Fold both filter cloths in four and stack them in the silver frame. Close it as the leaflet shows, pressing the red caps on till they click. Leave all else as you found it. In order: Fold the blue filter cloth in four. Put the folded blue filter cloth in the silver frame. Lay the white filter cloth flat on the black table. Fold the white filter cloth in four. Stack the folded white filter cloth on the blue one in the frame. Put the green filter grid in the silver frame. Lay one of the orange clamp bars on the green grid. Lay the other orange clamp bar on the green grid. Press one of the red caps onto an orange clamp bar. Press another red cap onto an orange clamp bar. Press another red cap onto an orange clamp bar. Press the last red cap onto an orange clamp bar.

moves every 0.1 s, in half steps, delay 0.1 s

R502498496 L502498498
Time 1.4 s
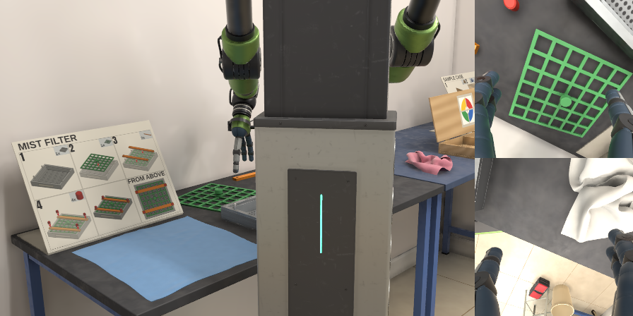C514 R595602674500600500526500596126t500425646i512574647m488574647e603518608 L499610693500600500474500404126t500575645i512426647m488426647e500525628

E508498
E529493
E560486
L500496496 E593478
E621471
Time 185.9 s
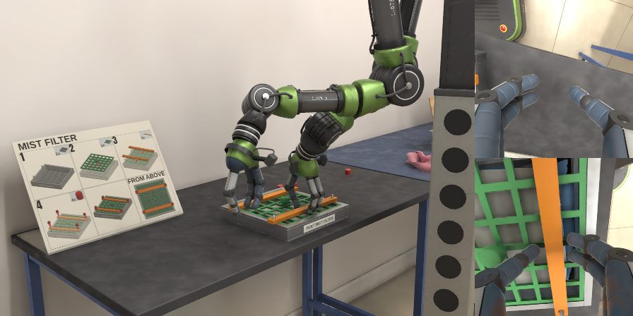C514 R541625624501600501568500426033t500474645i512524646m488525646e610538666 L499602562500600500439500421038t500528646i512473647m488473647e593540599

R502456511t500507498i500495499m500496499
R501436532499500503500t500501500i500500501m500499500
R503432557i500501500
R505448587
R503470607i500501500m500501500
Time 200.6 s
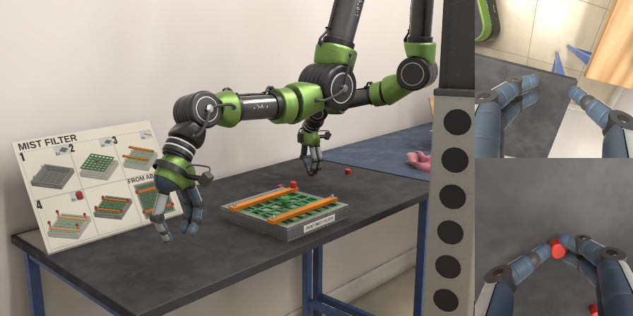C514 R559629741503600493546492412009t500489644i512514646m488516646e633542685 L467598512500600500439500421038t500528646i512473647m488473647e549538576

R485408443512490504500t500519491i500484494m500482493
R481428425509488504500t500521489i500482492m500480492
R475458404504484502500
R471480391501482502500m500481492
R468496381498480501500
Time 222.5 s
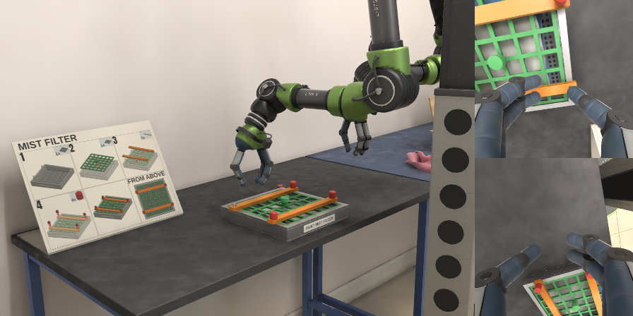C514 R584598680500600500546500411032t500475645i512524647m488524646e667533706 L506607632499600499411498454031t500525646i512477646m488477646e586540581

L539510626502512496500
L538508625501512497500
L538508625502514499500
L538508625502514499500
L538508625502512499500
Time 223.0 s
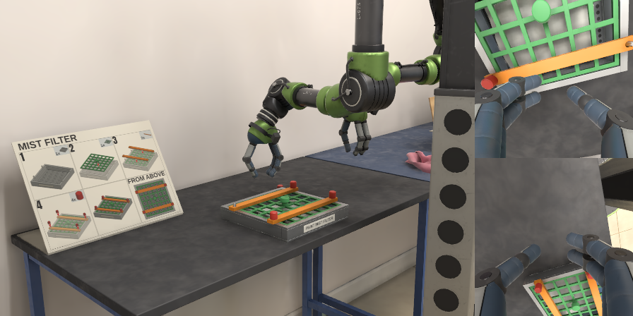C514 R584598680500600500546500411032t500475645i512524647m488524646e667533706 L514609657499600499408499462031t500525646i512477646m488477646e574542590

L540506624502512499500
L540506624502512499500
L540508624502514499500
L538514620502514499500
L537526611502512499500
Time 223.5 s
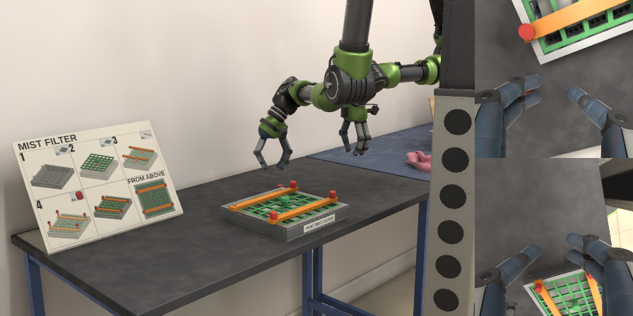C514 R584598680500600500546500411032t500475645i512524647m488524646e667533706 L524611688499600499404499472031t500525646i512477646m488477646e567541609

L531552594502510499500
L525572574
L516558544502504499500
hold
L503506501
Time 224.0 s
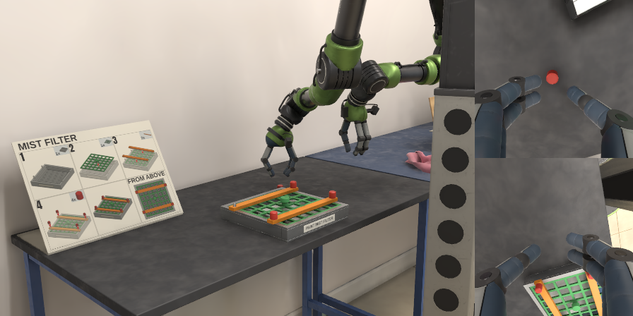C514 R584598680500600500546500411032t500475645i512524647m488524646e667533706 L530623706500600499402500478031t500525646i512477646m488477646e564534631

hold
hold
hold
hold
R501500497 L499500498
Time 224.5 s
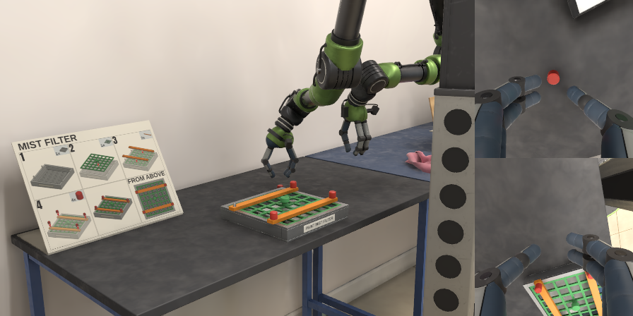C514 R584598680500600500546500411032t500475645i512524647m488524646e667533706 L530623706500600500402500478031t500525646i512477646m488477646e564534631

R500500496 L498500497
hold
R500498496 L500498496
hold
hold
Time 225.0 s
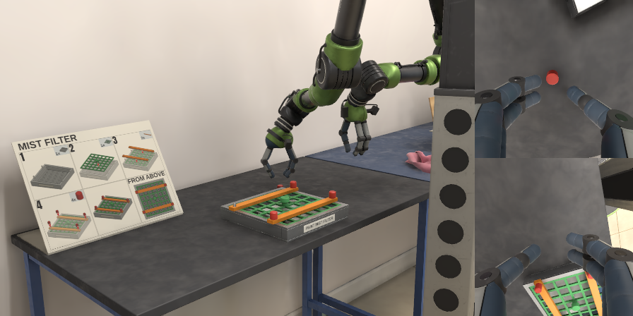C514 R584598680500600500546500411032t500475645i512524647m488524646e667533706 L529623705500600500402500478031t500525646i512477646m488477646e564534631

hold
L501520497501500494500
L501540497501500490500
L498554497503500486500
L498554497504500488500
L498536497504500491500
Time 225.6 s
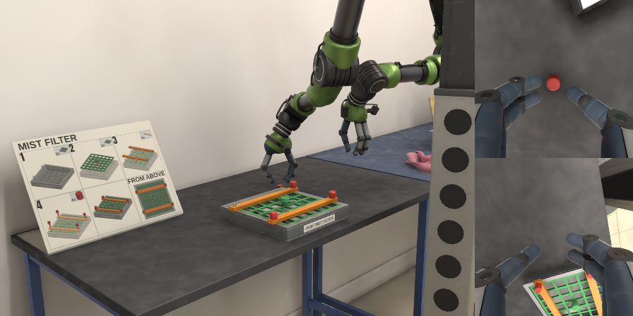C514 R584598680500600500546500411032t500475645i512524647m488524646e667533706 L530629705505600501402505478031t500525646i512477646m488477646e562532635

L501516497
hold
Lt500495500i500503500m500504500
Li500504500
Lt500495500m500504500
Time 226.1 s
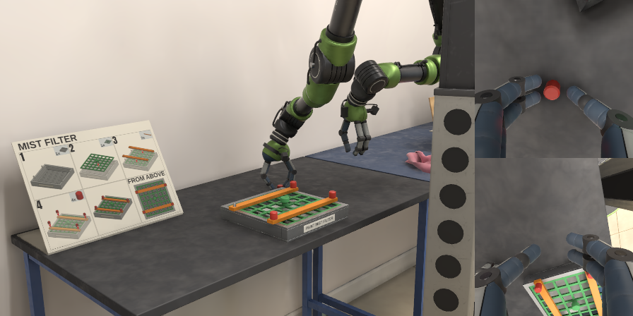C514 R584598680500600500546500411032t500475645i512524647m488524646e667533706 L529633705509600502403509479030t500524646i512477646m488477646e560530637

Lt500495500i500504500m500504500
Lt500495500i500504500m500504500
Lt500495500i500504500m500504500
Lt500495500i500504500m500504500
Lt500495500i500504500m500504500
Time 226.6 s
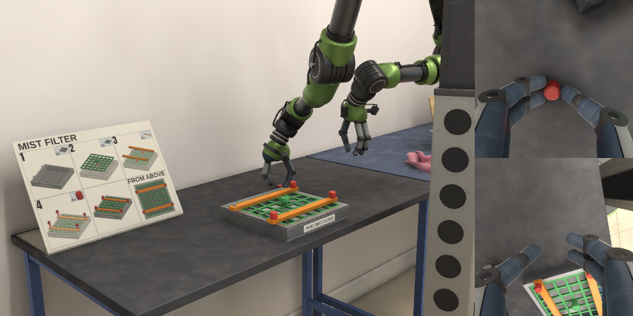C514 R584598680500600500546500411032t500475645i512524647m488524646e667533706 L529634705509600502403509479016t500516646i512483646m488483646e560530637

Lt500499500i500504500m500499500
Li500501500m500499500
L501500497t500490496i500506498m500507498
Lt500481491i500512495m500514495
L501494497m500515495
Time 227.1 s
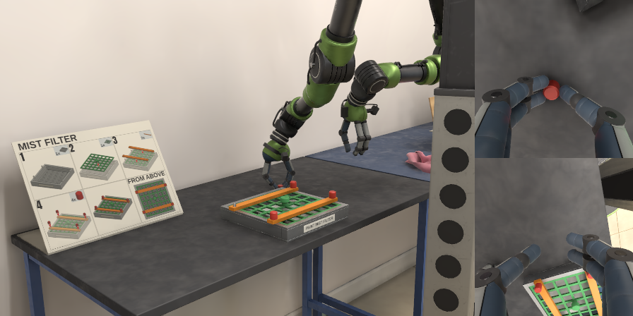C514 R584598680500600500546500411032t500475645i512524647m488524646e667533706 L529634705509600502403509479012t500514646i512485647m488484647e560530637

L499468498i500513495
L497438492499500503500t500485493m500515494
L494410483498500508500
L488400465497500511500t500483492i500515494m500517493
L479408447497500514500t500481490i500516493m500518492
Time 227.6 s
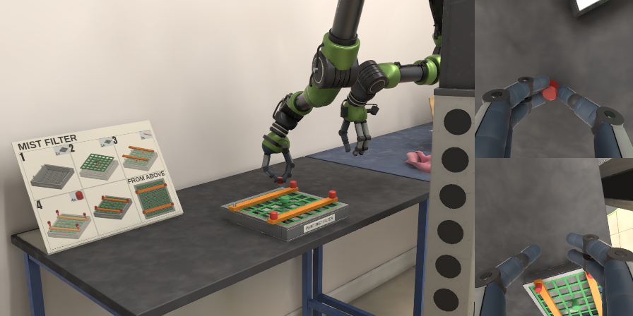C514 R584598680500600500546500411032t500475645i512524647m488524646e667533706 L529625704507600501403507479009t500511645i512486646m488484647e562534630

L470428429497500511500t500479489i500518492m500520492
L461456411
L452480398
L447494387
L446498385
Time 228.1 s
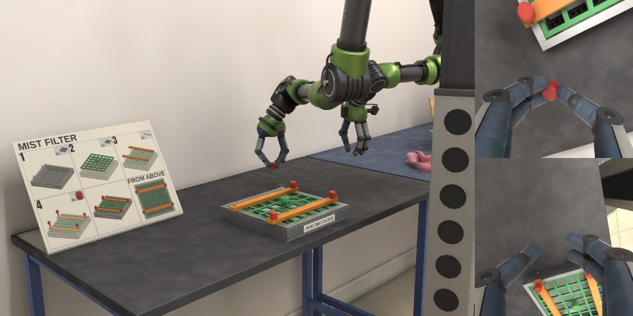C514 R584598680500600500546500411032t500475645i512524647m488524646e667533706 L521611689500600500402500479008t500511644i512487646m488485647e566540612

L446498385
L447498387
L447500387
L447500387
L447500387
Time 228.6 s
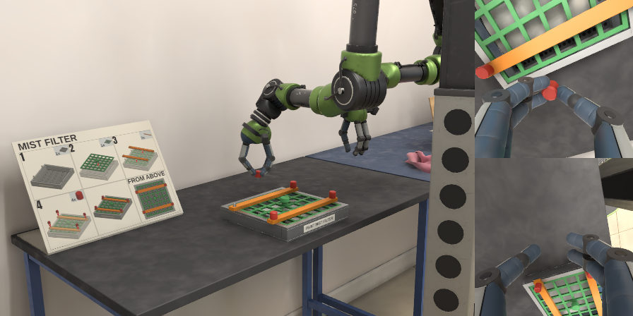C514 R584598680500600500546500411032t500475645i512524647m488524646e667533706 L509610664501600501402501479008t500511644i512487646m488485647e571542595

L447500387
L451504392
L454512401499500498500
L462526417501500494500
L470536434502500492500
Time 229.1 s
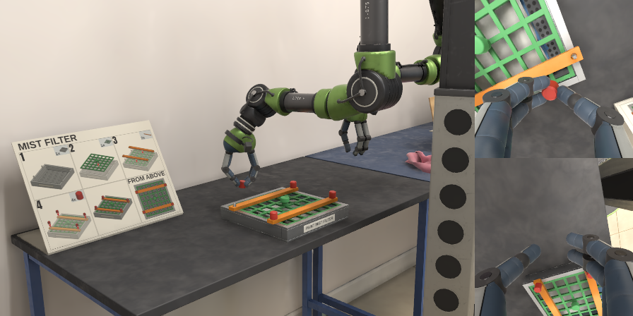C514 R584598679500600500546500411032t500475645i512524647m488524646e667533706 L497611640501600501402501479008t500511644i512487646m488485647e578542588

L482528460500500493500
L491514482
Lt500480490m500520491
hold
hold
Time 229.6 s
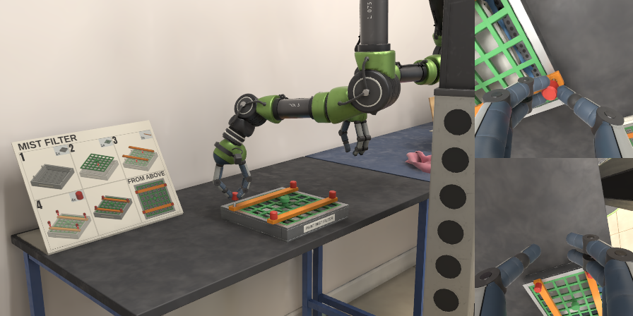C514 R584598679500600500546500411032t500475645i512524647m488524646e667533706 L493616631506600501402506479008t500511644i512487646m488485647e578542589

hold
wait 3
L500504500501500502500
L497506499
hold
L497502499
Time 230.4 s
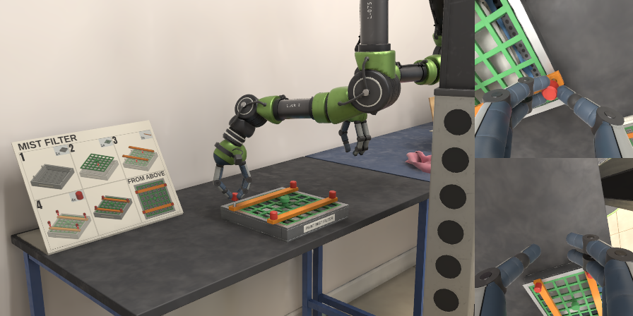C514 R584598679500600500546500411032t500475645i512524647m488524646e667533706 L493617631505600501402506479008t500511644i512487646m488485646e578542589

hold
hold
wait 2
L501506497
L501514497
L501518497
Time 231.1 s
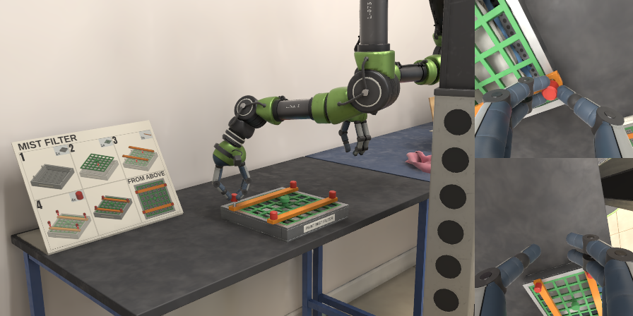C514 R584598679500600500546500411032t500475645i512524647m488524646e667533706 L492618631505600501402505479008t500511644i512487646m488485646e578542590

L502518499
L500516500
L502514499
L502514499
L501516497
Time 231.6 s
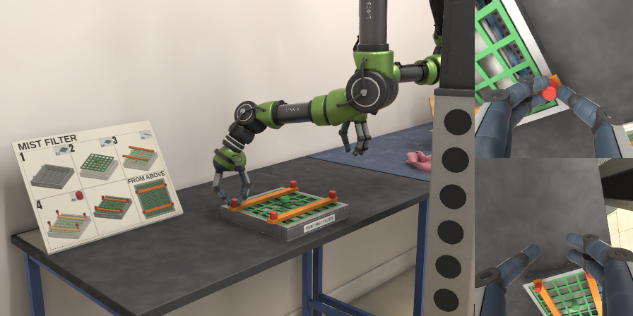C514 R584598679500600500546500411032t500475645i512524647m488524646e667533706 L492621631505600501402505479008t500511644i512487646m488485646e577542590

hold
L500514500
L500516500
hold
Lt500478488i500516493m500518493
hold
L502516499
L502516499
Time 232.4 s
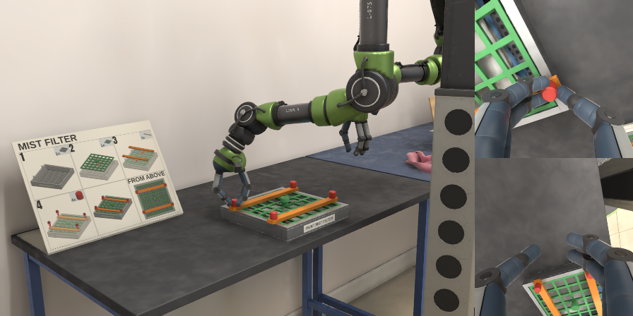C514 R585598679499600500546500411032t500475645i512524647m488524646e667533706 L492622631505600501402505479008t500510644i512486645m488485646e577542590

hold
L502514499
L502504499
L502494499
L502494499
hold
Lt500484493i500513496m500515495
Lt500485493i500512496m500514495
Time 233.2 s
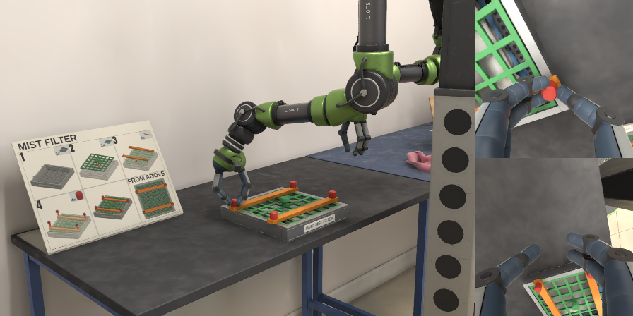C514 R584598680500600500546500411032t500475645i512524647m488524646e667533706 L492621631506600501402506479008t500511644i512486645m488484646e577542590

Lt500483492i500514495m500516494
Lt500481490
Lt500479489i500516494m500518493
Lt500483492i500513495m500515495
Lt500494498i500504499m500505499
Lt500501500i500499500m500499500
Lt500502500i500498500m500498500
Lt500503500i500497500m500497500
Lt500504500i500496500m500496500
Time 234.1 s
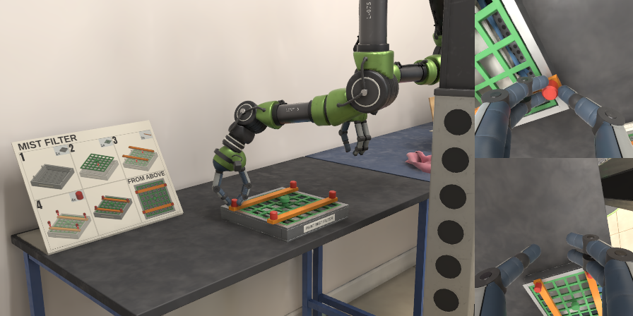C514 R584598679500600500546500411032t500475645i512524647m488524646e667533706 L492621631505600501402505479013t500514645i512484646m488483647e577542590

Lt500510500i500490500m500491500
Li500489500
Lt500507500i500495500m500497500
hold
hold
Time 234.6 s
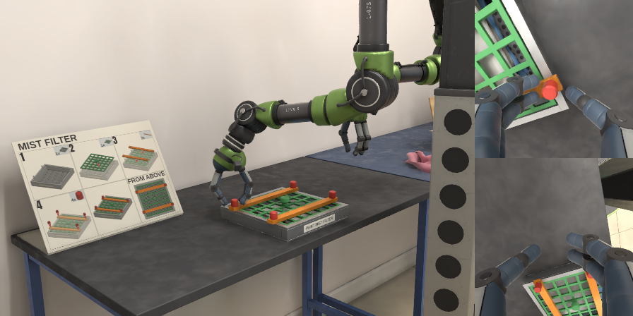C514 R584598679500600500546500411032t500475645i512524647m488524646e667533706 L492621631505600501402505479032t500524645i512475646m488475647e577542590

hold
L502494499
L498470494499500503500t500501500
L496444486499500506500
L487426464498500508500
L479418440498500508500
L471416424
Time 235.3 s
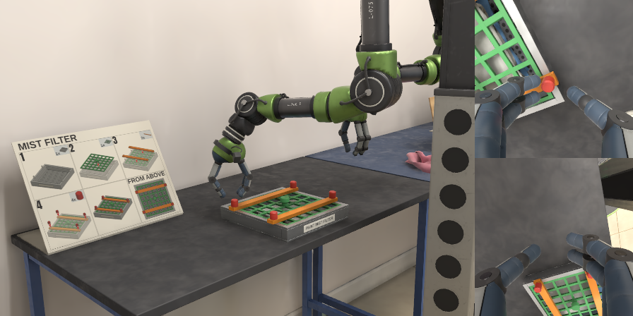C514 R584598680500600500546500411032t500475645i512524647m488524646e667533706 L491613628502600501402502479032t500525645i512476646m488476647e580542588

L469414420
L468414419
L469420425
L479444447
hold
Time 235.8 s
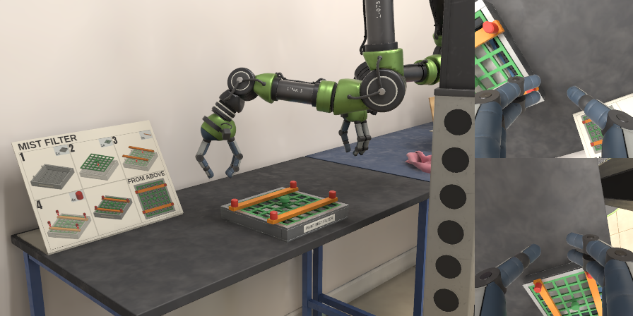C514 R584598679500600500546500411032t500475645i512524647m488524646e667533706 L484594611500600501402500479033t500525645i512476646m488476647e583541590

hold
hold
hold
hold
hold
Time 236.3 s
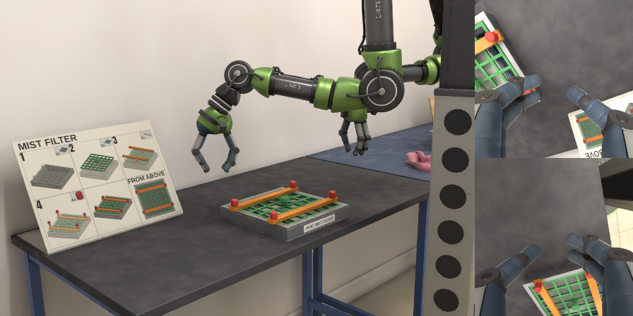C514 R584598679500600500546500411032t500475645i512524647m488524646e667533706 L482591608500600500402500479033t500525645i512476646m488476647e583542590

hold
hold
hold
hold
hold
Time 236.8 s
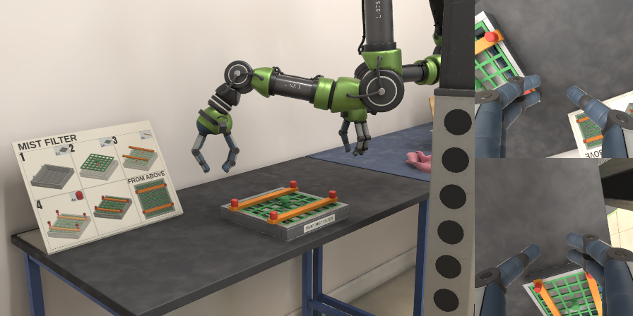C514 R584598679500600500546500411032t500475645i512524647m488524646e667533706 L482591608500600500402500479033t500525645i512476646m488476647e583542590

done
